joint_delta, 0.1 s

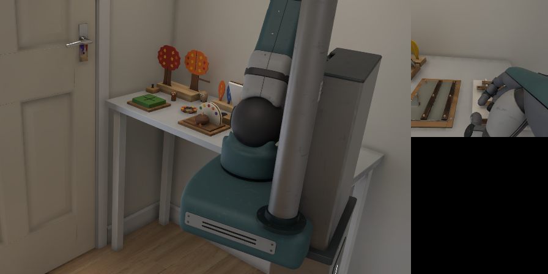R joints 87 26 140 -35 50, 123 -475 122, 48 -33 -82, -56 -83 0, 7, tips 18 31 106, 18 63 108, 6 43 74. Torso joints 606. Base. Camera -222 914 681, 37 -85 -39, -90 -43 9

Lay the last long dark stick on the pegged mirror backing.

R499500499501500500t500500500i500500499m500500500 B445498535
